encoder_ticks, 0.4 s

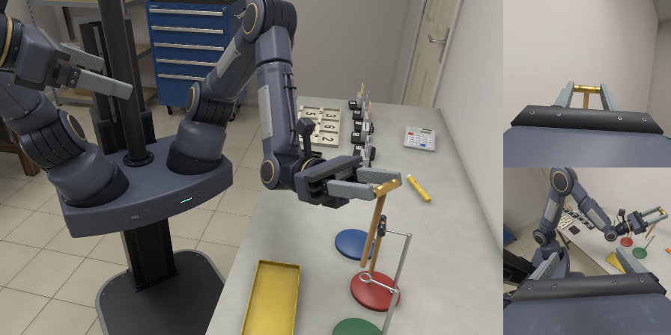R joints 10 7 16 79 38 95 98, 392 -110 460, -11 86 -50, 99 9 -7, 110. L joints -11 43 -6 99 4 -75 161, 686 170 338, 92 7 39, 7 -100 1, 49. Torso joints 479. Camera 967 -207 643, -72 43 -54, 51 86 0
2161,2133,2228,2948,2485,3133,3158,110,1917,2533,1978,3177,2095,1198,3878,49,479

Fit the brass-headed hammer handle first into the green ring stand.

2161,2133,2228,2948,2485,3133,3158,110,1944,2552,2008,3154,2064,1188,3866,41,479
